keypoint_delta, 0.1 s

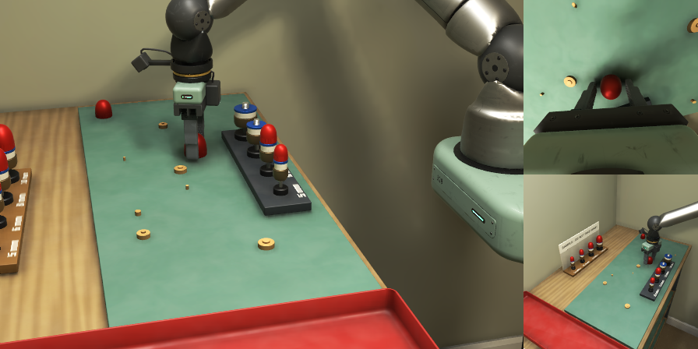R -118 546 1337, 0 100 0, 9 0 100, 53. Camera 1435, 0 41 91, 100 1 0

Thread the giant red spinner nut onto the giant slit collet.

R500504500500500500500500500
